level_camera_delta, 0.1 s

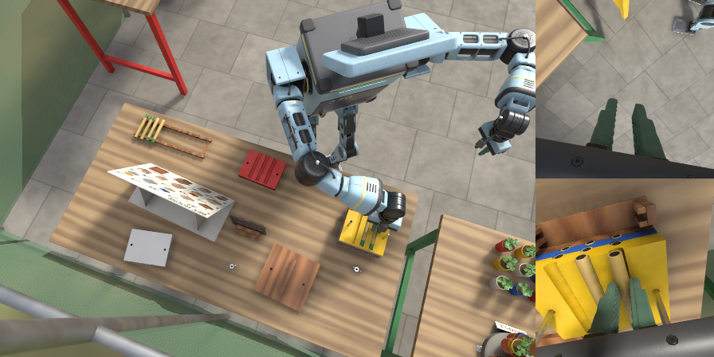R 372 1441 300, -8 98 -19, 94 0 -35, 14. L 753 1316 574, 0 100 -1, -27 1 96, 20. Base. Camera 1540, -3 94 33, 100 3 0

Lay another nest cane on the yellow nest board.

R500502500500500500486 L500500500 B500500500
